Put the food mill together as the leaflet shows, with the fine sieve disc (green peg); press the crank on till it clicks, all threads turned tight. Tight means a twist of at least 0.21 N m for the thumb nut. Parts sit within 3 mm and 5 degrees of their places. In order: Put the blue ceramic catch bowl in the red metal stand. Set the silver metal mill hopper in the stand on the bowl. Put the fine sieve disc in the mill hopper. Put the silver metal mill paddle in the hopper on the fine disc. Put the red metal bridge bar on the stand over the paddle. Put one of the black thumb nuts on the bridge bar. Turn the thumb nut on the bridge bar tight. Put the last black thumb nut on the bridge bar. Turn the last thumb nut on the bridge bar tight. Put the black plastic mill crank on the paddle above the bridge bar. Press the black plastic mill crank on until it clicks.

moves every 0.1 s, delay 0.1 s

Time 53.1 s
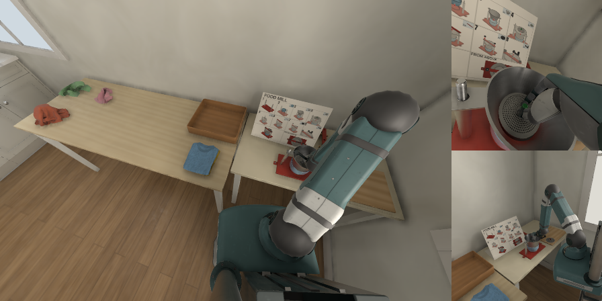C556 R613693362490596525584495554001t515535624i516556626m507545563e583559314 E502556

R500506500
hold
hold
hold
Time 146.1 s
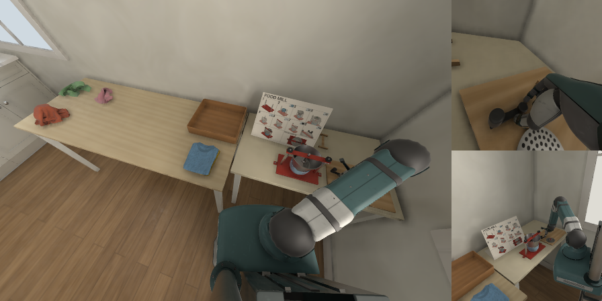C556 R678712349495596527599500516020t515522624i515571625m507543574e613587304 E502556

hold
R500503500i500494500
Rt500505500i500494500
Ri500494500
R499503500t500505500i501493500
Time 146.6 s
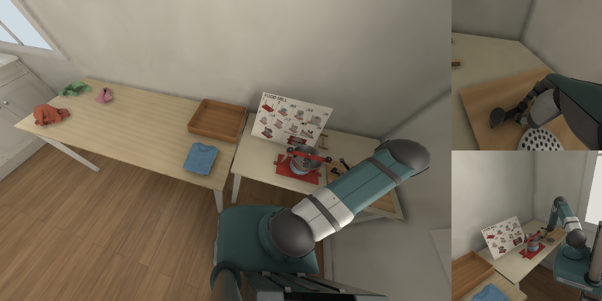C556 R678712349495596527599500516014t515526624i515566626m507543574e614587305 E502556

Rt499505500i500497500
Rt500502500i501495499
Rt500506498i501490497m500500499
Rt501510496i502486495m500500497
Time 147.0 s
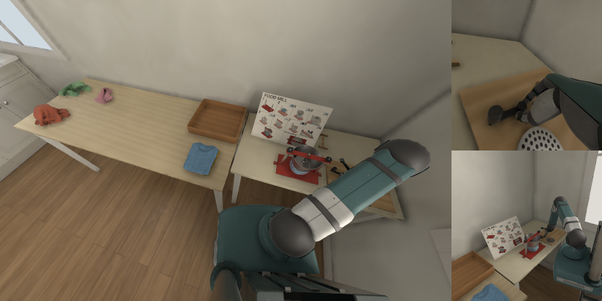C556 R679712349496596527599500516009t515530625i515564626m507543574e613587304 E502556

R499503500t501512496i502485495
Rm500500497
Rm500500497
Ri502488496m500500497
